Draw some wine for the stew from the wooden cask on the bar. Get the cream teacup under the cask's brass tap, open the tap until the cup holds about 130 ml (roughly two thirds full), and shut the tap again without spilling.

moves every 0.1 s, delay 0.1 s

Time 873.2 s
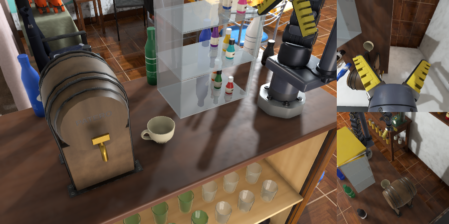C540 R556564393500600500542500409088e583506432

hold
R498504501501497500500
R494509501503491500492
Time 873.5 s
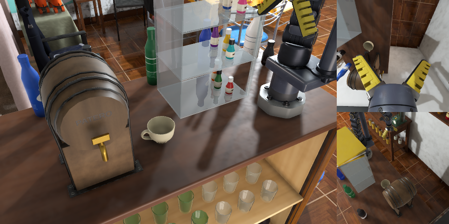C540 R556565393500600501544501410088e583506431

R489515502505485500500
R485520503506480500494
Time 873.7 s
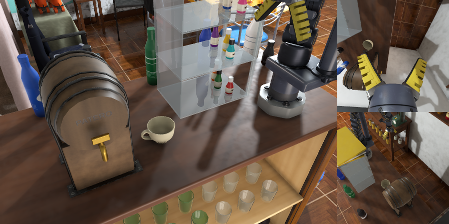C540 R554568393500600505553504416081e580507430

R483523503507476500500
R482525503507475500494
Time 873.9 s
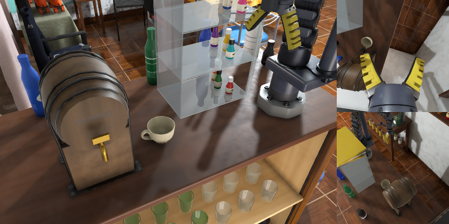C540 R550573394499600510568508427076e577510427

R482526504508474499500
R482526504508474499493
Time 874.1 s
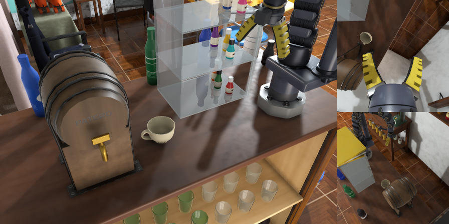C540 R546579395497599515581511442071e573513424

R482526504508474500500
R482526504508474500493
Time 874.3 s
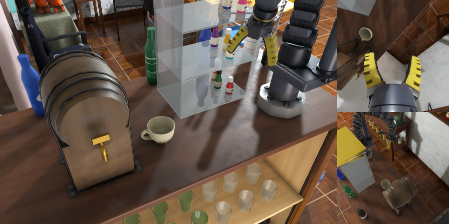C540 R542584396494598520591513460066e571516421

R481526503508474500500
R481526504508474500493
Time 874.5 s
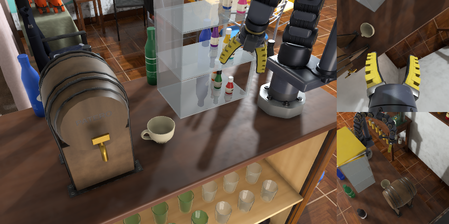C540 R539589397492597524596515474060e569517420

R481526504507474500500
R481525504507474500494
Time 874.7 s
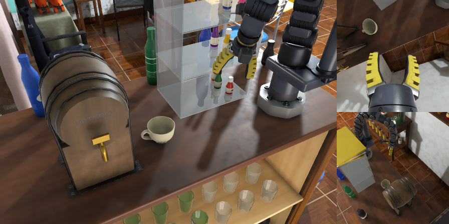C540 R534596398485595528599515500055e566522416

R482526505508474500500
R481527504508474500493
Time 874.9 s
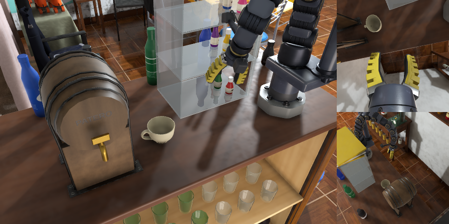C540 R530602399480593530597514521051e564526414

R481526504508474500500
R481525504507474500493
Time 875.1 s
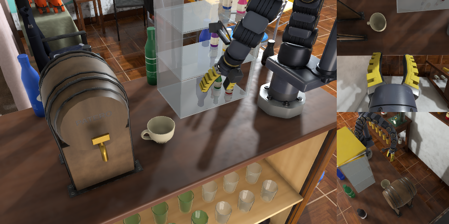C540 R526608400474591531591512540046e562529412

R481527504508474500500
R481528505508474500496
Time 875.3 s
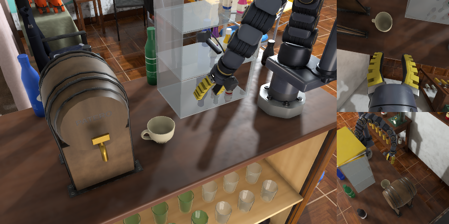C540 R522614401469590531581508558040e560533410

R479529505507474500500
R478531505507474500493
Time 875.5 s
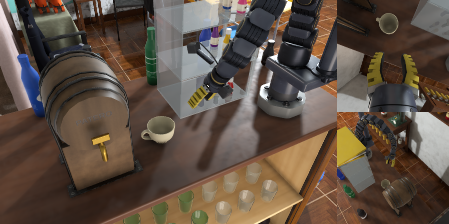C540 R518618402464589530572505570038e558536409

R478533506508474500500
R479533506508475500500
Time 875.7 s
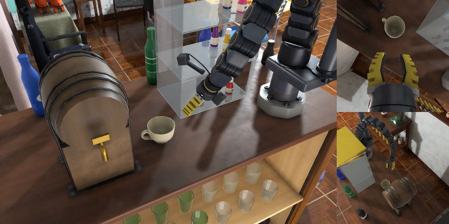C540 R512627403458587527552499585033e554543407

R480531505507476500500
R482527504506478500500
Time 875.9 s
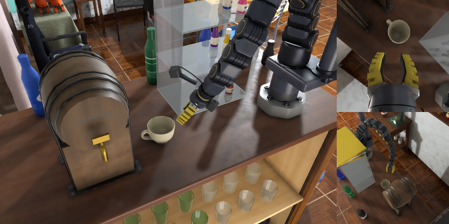C540 R508634405453585524536494593033e552549405

R485523504505482500500
R489517503504487500500
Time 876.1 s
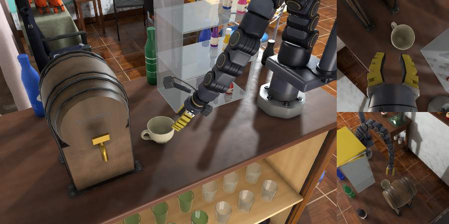C540 R505639405451585521525490596033e551552405

R493510501502492500500
R497504501
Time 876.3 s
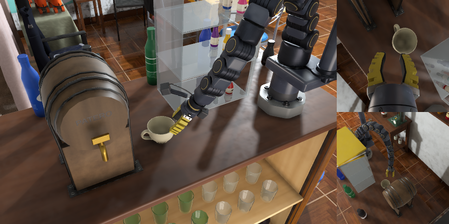C540 R503642406449584519516488598033e549556404

R500501500500499500500
hold
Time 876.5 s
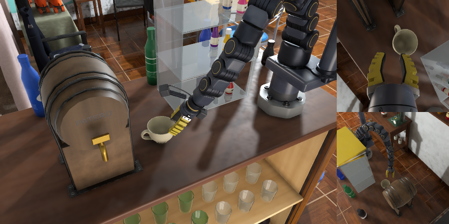C540 R502642406449584518515488598033e549557404

R500500500
R497505502
R492513504
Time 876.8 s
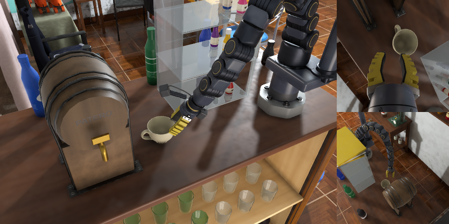C540 R502642406449584518515488598033e549557404

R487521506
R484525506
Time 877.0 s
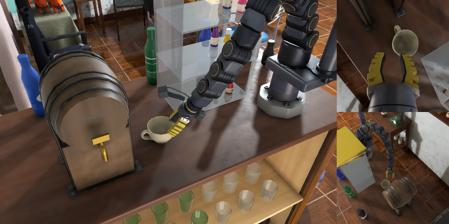C540 R501645407449584518515487598033e547559404

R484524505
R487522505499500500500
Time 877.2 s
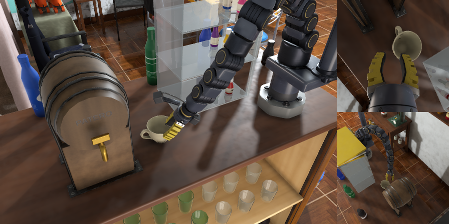C540 R496652409449584518515488598033e542567404

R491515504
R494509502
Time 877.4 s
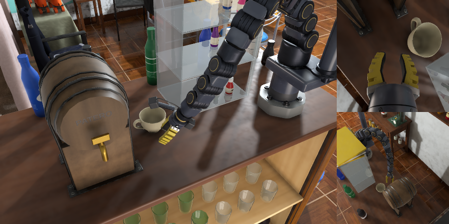C540 R494656410449584518515488598033e540571404

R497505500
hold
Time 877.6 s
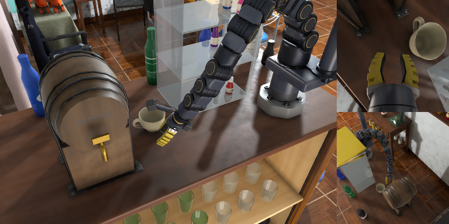C540 R493658410449584518515488598033e539572405

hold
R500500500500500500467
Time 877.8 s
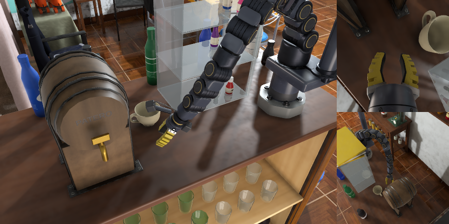C540 R493658410449584518515488598033e539572405

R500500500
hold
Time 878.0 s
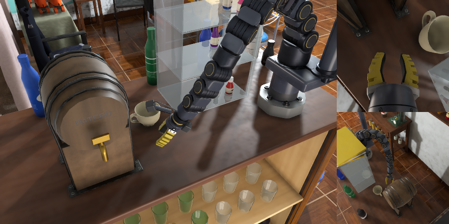C540 R493658410449584518515488598026e539572405

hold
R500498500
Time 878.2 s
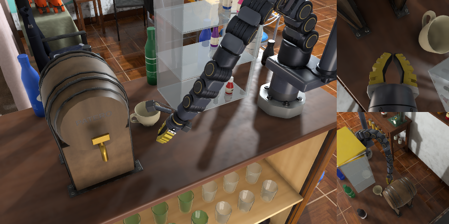C540 R493658410449584518515488598000e539572405

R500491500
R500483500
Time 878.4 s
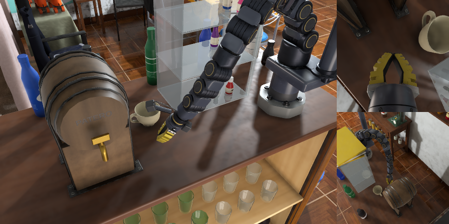C540 R493658410449584518515488598000e539572405

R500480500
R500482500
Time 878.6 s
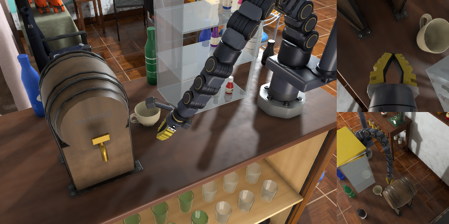C540 R493653410449584518515488598000e540566406

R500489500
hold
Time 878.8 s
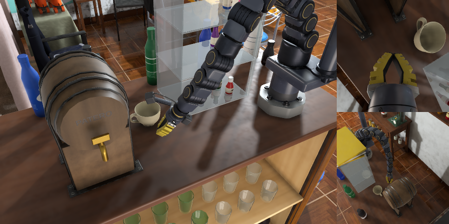C540 R493649410449584517515489598000e540564407

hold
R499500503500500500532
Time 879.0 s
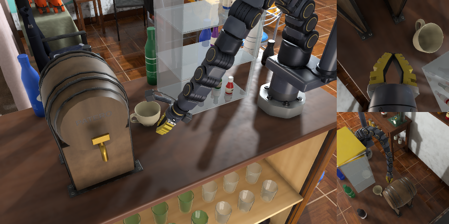C540 R493649410449584517514488598000e540564407

R495498511501502500500
R491497521501504500500
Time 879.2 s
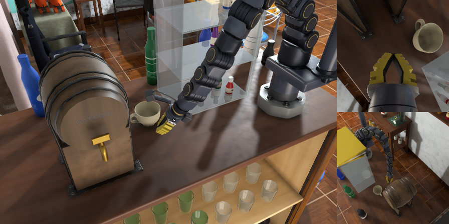C540 R492649411449584518515488598011e539563408

R488497529501506500500
R486500533501507500500
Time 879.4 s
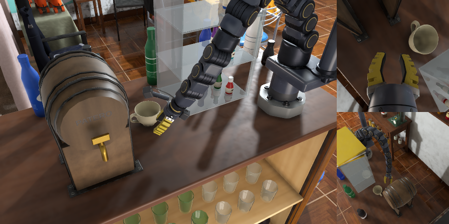C540 R490648416450584520518488597034e537563411

R484507531501506500500
R482514526501505500500
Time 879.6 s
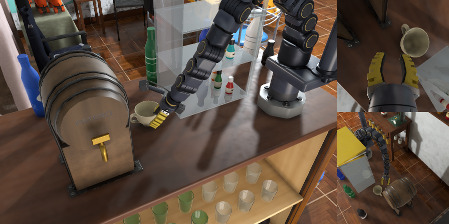C540 R487649423451584523523487596034e533564415

R484518518
R487518509
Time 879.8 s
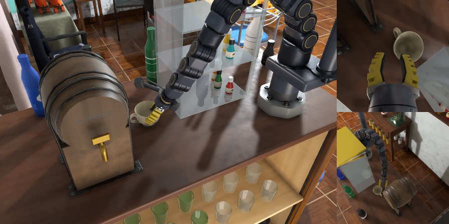C540 R484651428452584525526486596034e530566417

R491514504
R495509503
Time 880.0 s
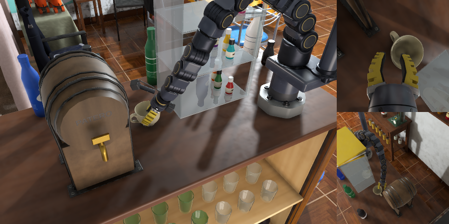C540 R481656430452584526527486595034e527571419

R497503502
R499501500
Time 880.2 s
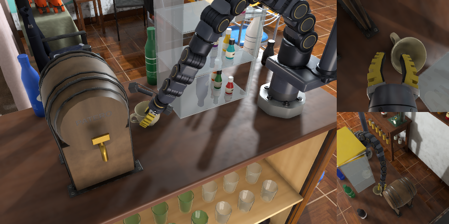C540 R480658431452584526527486595034e526572420

hold
R500500500500500501466
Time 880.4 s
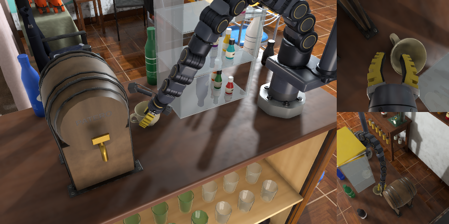C540 R480658431452584526527486595034e526572420

hold
hold
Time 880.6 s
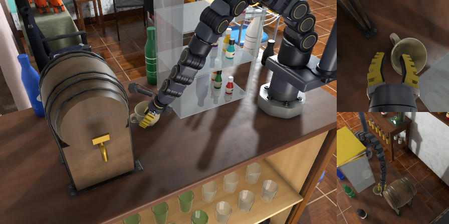C540 R480658431451584526527486595020e526573419

hold
R500498500
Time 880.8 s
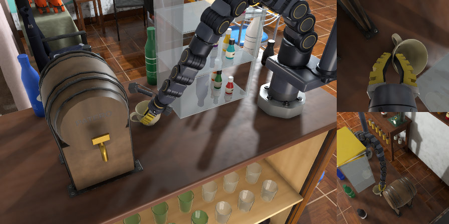C540 R480658431451584526527486595001e526572419

R501492500
R500484500
